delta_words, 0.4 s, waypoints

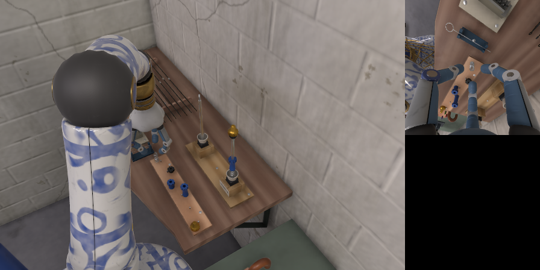R -167 630 602, 0 100 0, 88 0 48, 37, tips 0 -27 146, 23 13 147, -23 14 147. Camera 699, -4 70 71, 100 5 0

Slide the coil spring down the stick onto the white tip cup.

R down 2 tipaway 0 open 1t500499500i500500500m499500500
